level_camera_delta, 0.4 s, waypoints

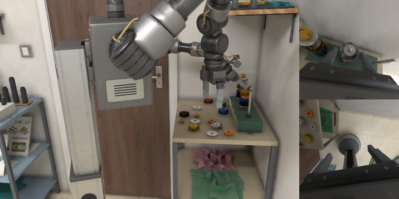R 219 372 974, 0 100 0, 20 0 -98, 110. L 492 475 1442, 74 67 -4, -6 0 -100, 68. Base. Camera 670, -1 35 94, 100 4 0

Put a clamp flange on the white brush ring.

R499499500500500500500 L365485548500480499497
